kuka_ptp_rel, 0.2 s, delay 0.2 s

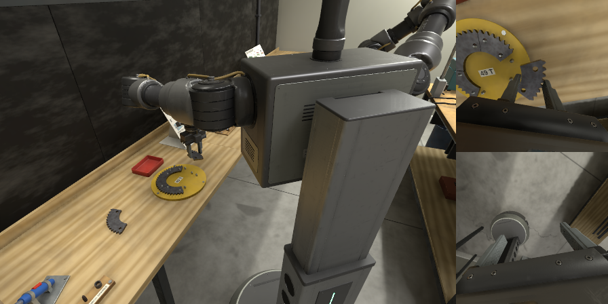R joints -40 130 15 133 -47 3 153, 368 -411 229, 0 0 -100, 0 -100 0, 110. L joints 82 35 -104 92 -72 -7 -8, 527 278 87, 1 1 -100, 43 -90 0, 45. Torso joints 814. Base. Camera -453 357 712, 82 -20 -54, -25 -97 -3

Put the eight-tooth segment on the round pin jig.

L: PTP_REL {A1 -1.96, A2 1.16, A3 -0.21, A4 -0.54, A5 1.65, A6 -1.10, A7 0.41}
L: GRIP(34.8)
